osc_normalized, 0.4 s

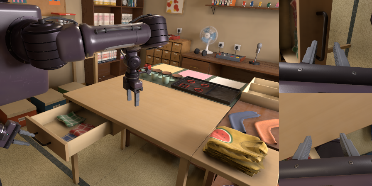R 534 -150 892, 8 -3 -100, -34 -94 0, 59. L 140 152 725, 77 -18 -62, -63 1 -78, 34. Base. Camera -202 -709 1332, 75 53 -39, 60 -80 6

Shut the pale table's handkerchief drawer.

[0.000, 0.000, 0.000, 0.000, 0.000, 0.000, -0.08, 0.022, 0.007, -0.017, 0.000, 0.001, 0.007, 0.38, 0.000, 0.000, 0.000]
